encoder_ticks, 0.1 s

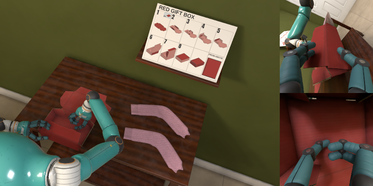R joints 75 35 -46 80 85 -97 -35, 479 -60 17, -33 27 -90, 9 96 25, 0, tips 0 1 144, 12 11 108, -12 12 108. L joints 27 64 -45 127 140 -10 -80, 356 52 65, 31 -94 -17, -35 5 -94, 57, tips 0 37 146, 12 -35 147, -12 -39 147. Torso joints 417. Base. Camera -387 -546 1455, 66 12 -74, 32 -94 13
2906,2450,1528,2955,3014,943,1654,0,0,1,144,12,11,108,-12,12,108,2360,2780,1539,3488,3646,1929,1141,57,0,37,146,12,-35,147,-12,-39,147,417,0,0,2048

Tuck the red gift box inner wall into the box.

2901,2445,1520,2946,3008,946,1652,12,0,-18,153,12,12,108,-12,12,108,2406,2807,1497,3491,3666,1956,1199,42,0,37,146,12,-36,147,-12,-29,146,416,0,0,2048
